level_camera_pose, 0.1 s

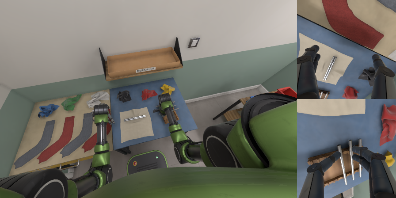R 108 873 412, -10 93 36, -25 -37 90, 27, tips 0 -23 146, 12 22 147, -12 21 147. L -326 816 344, 0 100 0, -56 0 83, 126, tips 0 75 145, 12 -74 147, -12 -74 147. Base. Camera 1730, 0 85 53, 100 0 0
R527718353490593536475463590027t500500500i500500500m500500500 L418704336500600500444500583126t500500500i500500500m500500500 B500500500

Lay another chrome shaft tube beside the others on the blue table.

R541720355492593535474464589027t500499500
